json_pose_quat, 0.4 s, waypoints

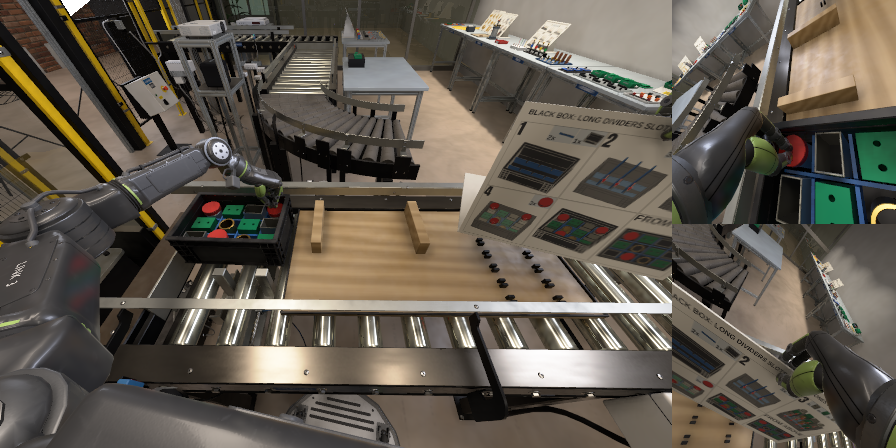R 545 -449 397, 10 -1 -99, 99 -11 10, 0, tips 13 41 123, 23 54 124, 3 53 125, -10 43 56, -22 42 51. L 584 296 86, 0 1 -100, -61 79 0, 0, tips 13 -37 124, 19 -48 125, 7 -44 68, -10 -41 60, -22 -40 55. Base. Head 10 47. Camera 103 13 557, 67 12 -73, 17 -98 0
{"right": {"position": [0.545, -0.449, 0.397], "rotation": [0.038, 0.743, 0.668, 0.036], "gripper": 0.000, "thumb": [0.013, 0.041, 0.123], "index": [0.023, 0.054, 0.124], "middle": [0.003, 0.053, 0.125], "ring": [-0.010, 0.043, 0.056], "little": [-0.022, 0.042, 0.051]}, "left": {"position": [0.584, 0.296, 0.086], "rotation": [0.002, -0.320, 0.947, 0.002], "gripper": 0.000, "thumb": [0.013, -0.037, 0.124], "index": [0.019, -0.048, 0.125], "middle": [0.007, -0.044, 0.068], "ring": [-0.010, -0.041, 0.060], "little": [-0.022, -0.040, 0.055]}, "base": [0.000, 0.000, 0.000], "head": [0.175, 0.819]}

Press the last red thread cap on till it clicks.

{"right": {"position": [0.544, -0.449, 0.398], "thumb": [0.012, 0.064, 0.112], "index": [0.021, 0.044, 0.119], "middle": [0.005, 0.039, 0.118], "little": [-0.022, 0.042, 0.050]}, "left": {"position": [0.583, 0.295, 0.077], "thumb": [0.014, -0.041, 0.122], "index": [0.019, -0.048, 0.124], "middle": [0.007, -0.044, 0.067], "little": [-0.021, -0.040, 0.055]}}
